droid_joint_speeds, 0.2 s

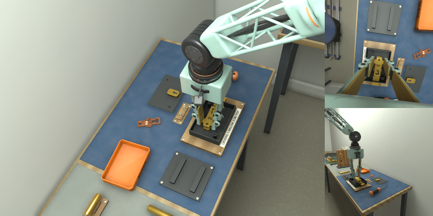R joints 12 51 81 0 48 79, 926 -185 71, 0 0 -100, 100 -1 0, 38. Torso joints 146. Camera 683 345 990, 35 -46 -82, -88 -45 -13

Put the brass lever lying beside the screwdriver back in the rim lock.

[0.00, 0.01, 0.00, 0.00, 0.00, 0.00, 1.00, 0.000]
